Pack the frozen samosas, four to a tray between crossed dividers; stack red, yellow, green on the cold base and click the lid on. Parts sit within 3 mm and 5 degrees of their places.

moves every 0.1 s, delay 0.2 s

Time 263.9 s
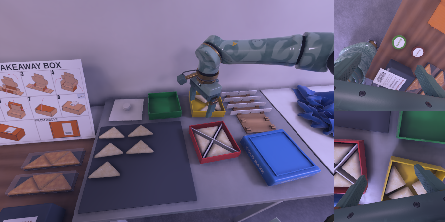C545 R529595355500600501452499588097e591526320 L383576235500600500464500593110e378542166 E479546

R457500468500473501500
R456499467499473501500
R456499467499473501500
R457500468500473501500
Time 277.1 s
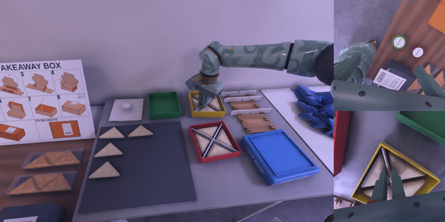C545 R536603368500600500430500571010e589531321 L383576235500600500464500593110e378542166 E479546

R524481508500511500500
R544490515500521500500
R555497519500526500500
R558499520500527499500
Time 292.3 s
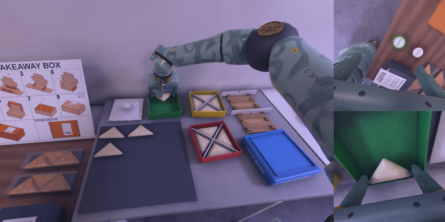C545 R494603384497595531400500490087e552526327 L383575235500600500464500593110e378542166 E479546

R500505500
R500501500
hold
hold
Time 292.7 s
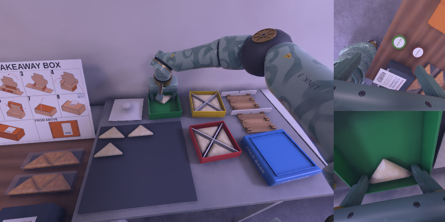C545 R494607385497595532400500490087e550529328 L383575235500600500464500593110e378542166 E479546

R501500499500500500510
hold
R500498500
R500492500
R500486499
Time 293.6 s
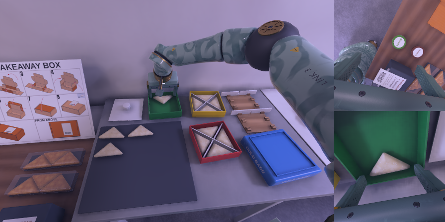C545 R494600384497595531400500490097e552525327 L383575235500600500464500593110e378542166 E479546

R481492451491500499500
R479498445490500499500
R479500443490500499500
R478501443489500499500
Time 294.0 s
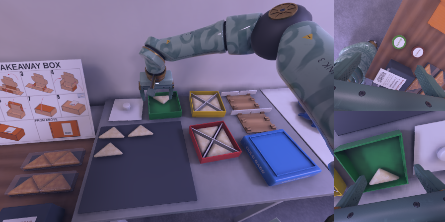C545 R488594367497598521400500490097e552519327 L383575235500600500464500593110e378542166 E479546

R479502445489500499500
R481504449490500499500
R485505461492500499500
R491505474495500500500
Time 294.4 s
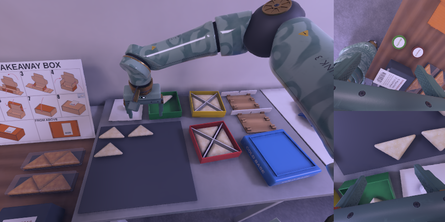C545 R479595343499600507400500490097e547517326 L383575235500600500464500593110e378542166 E479546

R495503486497500500500
hold
hold
hold
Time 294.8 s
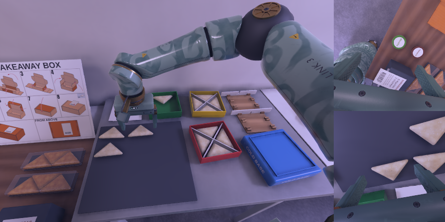C545 R475597334500600500400500491097e543518325 L383575235500600500464500593110e378542166 E479546

R501509505
R501518510500499501500
R500519507
R500515502
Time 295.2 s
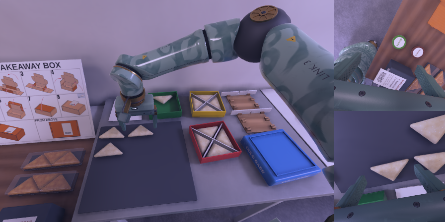C545 R475599335500600500400500490097e543519326 L383575235500600500464500593110e378542166 E479546

R500512498
R501510496
R501507494
R501503493
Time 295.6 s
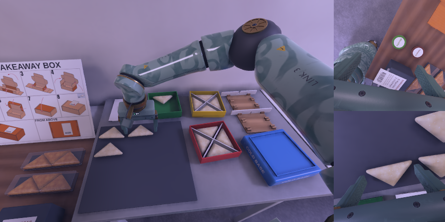C545 R475606336499600500401499490097e542524326 L383575235500600500464500593110e378542166 E479546

R501500495
hold
hold
hold
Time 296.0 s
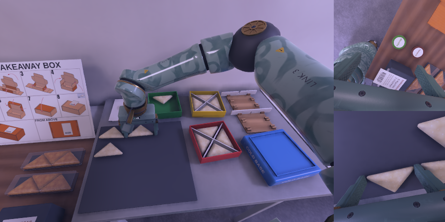C545 R475608334499600500401499490097e542525326 L383575235500600500464500593110e378542166 E479546

R500499500500500500488
hold
hold
hold
R501493499
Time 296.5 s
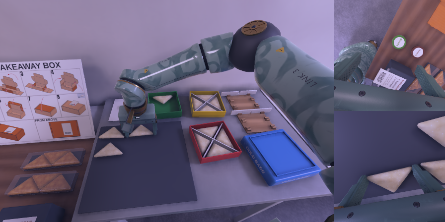C545 R475607334499600500401499490089e542525326 L383575235500600500464500593110e378542166 E479546

R501482499
R505475506500500500496
R513473517
R523477528500500499500
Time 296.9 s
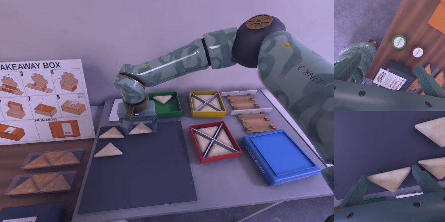C545 R476602334499600500401499489088e543523326 L383575235500600500464500593110e378542166 E479546

R531486536
R533494539
R532500538
R527502532501499499500
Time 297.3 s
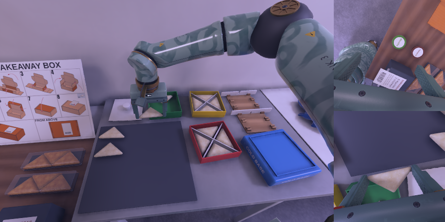C545 R486594348499600500401499489087e551518326 L383576235500600500464500593110e378542166 E479546

R520503523
R511503513
R504501505
hold
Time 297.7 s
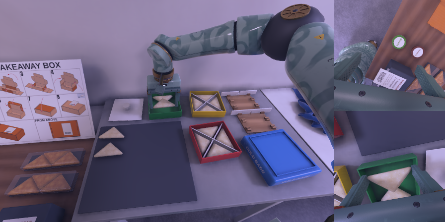C545 R497595360500600500401500489087e557519327 L383575235500600500464500593110e378542166 E479546

hold
R500499499
hold
hold
R500499499
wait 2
R500507498500502501500
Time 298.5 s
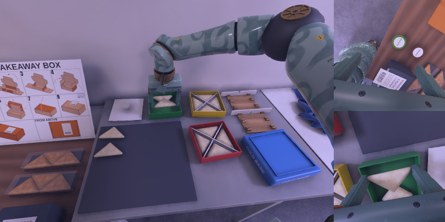C545 R497595360500600501401500489087e558519327 L383575235500600500464500593110e378542166 E479546

R500515497500503501500
R500517497
R500517497
R501515496
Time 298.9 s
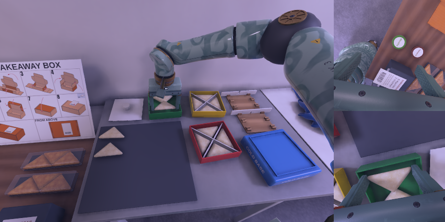C545 R497600360499600501400499491087e558521327 L383575235500600500464500593110e378542166 E479546

R501512497
R501506498
hold
hold
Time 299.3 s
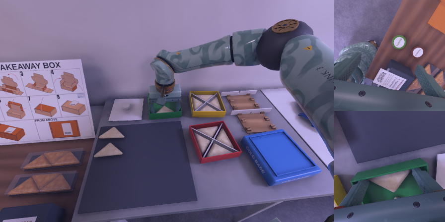C545 R497606359499600501400499491087e558525328 L383575235500600500464500593110e378542166 E479546

R500499500
R500499500500500500510
hold
hold
hold
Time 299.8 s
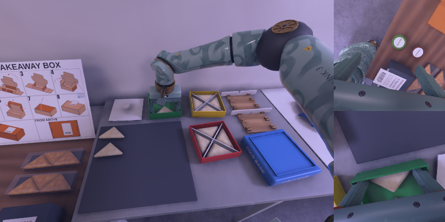C545 R497606359499600501400499491097e558525328 L383575235500600500464500593110e378542166 E479546

R500499500
R500494500
R500487501
R500481502
R499477500500503500500
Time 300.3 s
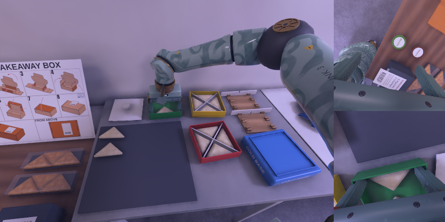C545 R497604359499600501400499491097e558525328 L383575235500600500464500593110e378542166 E479546

R491479492500518500500
R482484483500534500500
R477492478500543499500
R475497475500547500500
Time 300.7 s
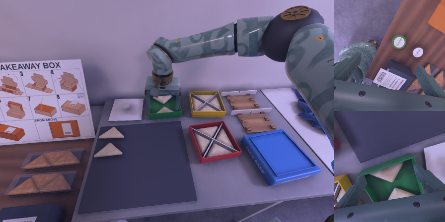C545 R494596357499600501401499510097e558520327 L383575235500600500464500593110e378542166 E479546

R475500474500549500500
R475500474499549500500
R475499475500550500500
R475499475500549500500
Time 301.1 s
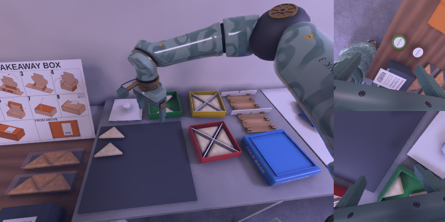C545 R483594346500600501432500573097e551519326 L383575235500600500464500593110e378542166 E479546

R475500474500549500500
R475500474500549500500
R475499475500549500500
R475499475500549500500
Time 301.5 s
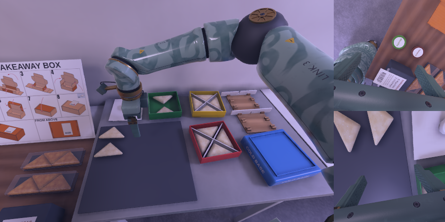C545 R472594335501600500501500600097e542520325 L383575235500600500464500593110e378542166 E479546

R475500475500549500500
R474500475500549500500
R475502475500547500500
R477504477500544500500
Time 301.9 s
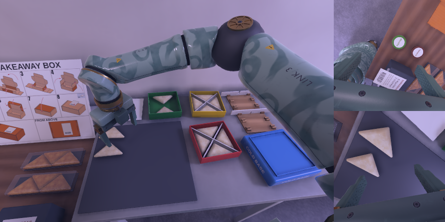C545 R461594324501600500569499573097e532523323 L383575235500600500464500593110e378542166 E479546

R483504482500535500500
R489503488500523500500
R495501494500511501500
R499500498500503501500
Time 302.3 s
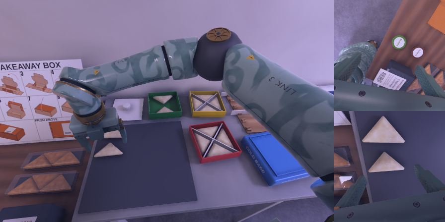C545 R452596315501600499598499522097e523526320 L383576235500600500464500593110e378542166 E479546

hold
hold
R500510500501503500500
R499520499501505500500
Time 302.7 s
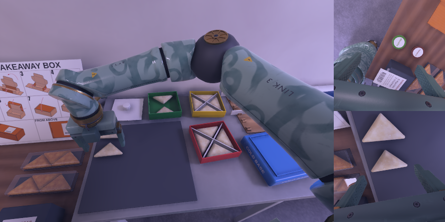C545 R451596314500600499599500516097e522527319 L383575235500600500464500593110e378542166 E479546

R499520499501503500500
R500515500
R500513499
R500511499
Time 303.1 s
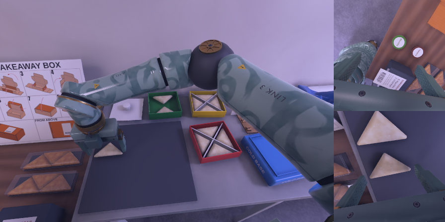C545 R451604314500600501599500511097e521531319 L383575235500600500464500593110e378542166 E479546

R500507500
hold
hold
hold
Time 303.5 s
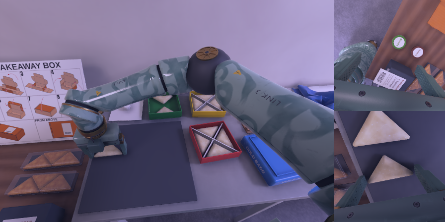C545 R451608314500600501599500511097e520534319 L383575235500600500464500593110e378542166 E479546

R501499500500500500488
hold
hold
hold
R500493499
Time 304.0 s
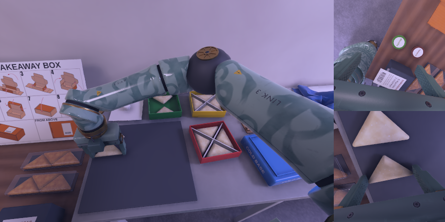C545 R451608314500600501599500511089e520534319 L383575235500600500464500593110e378542166 E479546

R500482500
R507477508500494500496
R518480520500484500500
R528485532500475500500
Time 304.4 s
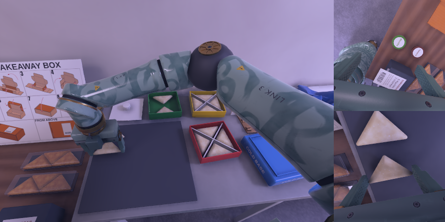C545 R451603315500600501599500513088e521532319 L383575235500600500464500593110e378542166 E479546

R535491540500470500500
R538495542500467500500
R538495543500466500500
R538495543500466500500
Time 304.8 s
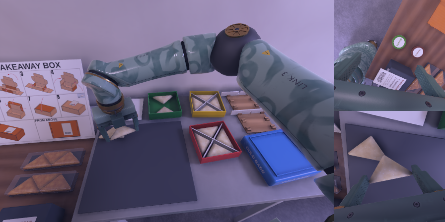C545 R464597329500600501587500550087e532526324 L383576235500600500464500593110e378542166 E479546

R538495543500466500500
R538496543500466500500
R538496543500466500500
R537497542501467500500
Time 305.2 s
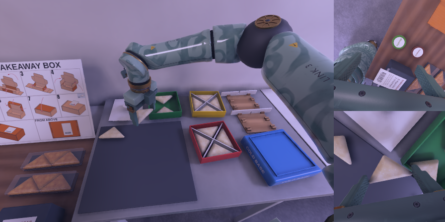C545 R480595348499600500550501587087e546523327 L383575235500600500464500593110e378542166 E479546

R536499540501469500500
R530501534500473500500
R521503524500480500500
R513503514501489499500
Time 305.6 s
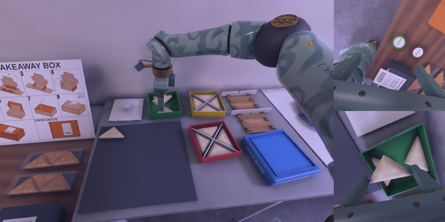C545 R496595367499600499504501600087e555523327 L383575235500600500464500593110e378542166 E479546

R505501505501496499500
R501500500500499500500
hold
hold
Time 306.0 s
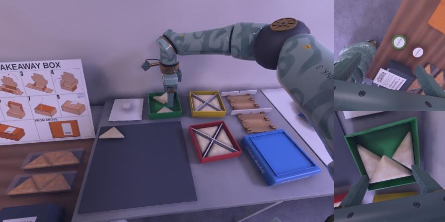C545 R501596372500600500489500599087e556525328 L383575235500600500464500593110e378542166 E479546

R511503501501500500500
R521507503
R518511502
R509514500
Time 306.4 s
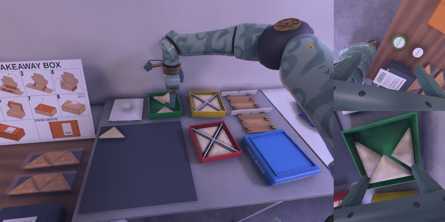C545 R504597372500600500489500599087e558525328 L383576235500600500464500593110e378542166 E479546

R504513500
R503510500
hold
hold
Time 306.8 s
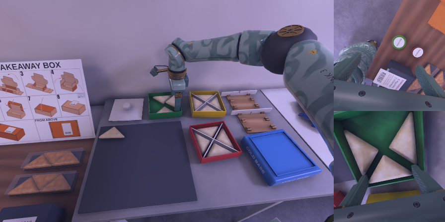C545 R508603373500600500489500599087e561528328 L383576235500600500464500593110e378542166 E479546

hold
hold
R500500500500500500510
hold
hold
